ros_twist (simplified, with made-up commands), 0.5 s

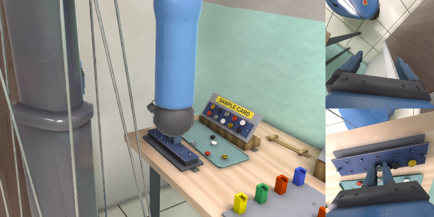R 327 -128 45, 0 0 -100, 57 82 0, 19. L 370 342 137, 0 0 -100, 5 100 0, 94. Base. Camera -652 -490 617, 84 36 -40, 40 -92 2

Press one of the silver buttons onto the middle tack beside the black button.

right_twist: {linear: {x: 0.001, y: 0.001, z: 0.022}, angular: {x: 0.00, y: 0.00, z: 0.00}}
right_gripper: {position: 0.029}
left_twist: {linear: {x: 0.000, y: 0.000, z: 0.000}, angular: {x: 0.00, y: 0.00, z: 0.00}}
left_gripper: {position: 0.094}
cmd_vel: {linear: {x: 0.000, y: 0.000}, angular: {z: 0.000}}
